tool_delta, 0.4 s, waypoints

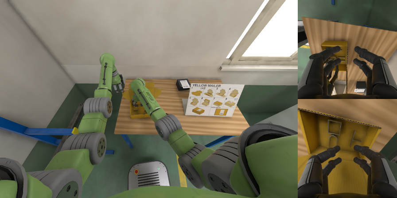R -77 688 478, -4 99 15, -94 1 -33, 32, tips 18 -25 146, 18 24 146, -18 24 146, -18 -24 147. L -222 587 544, 11 99 1, -11 0 99, 34, tips 19 25 147, 18 -25 147, -18 -25 147, -18 25 147. Base. Head -7 53. Camera 823, 0 80 60, 100 0 0

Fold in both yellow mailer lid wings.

R516388456492502446501t500500500i500500500m500500500r500500500 L499500500500500500500t500500500i500500500m500500500r500501500
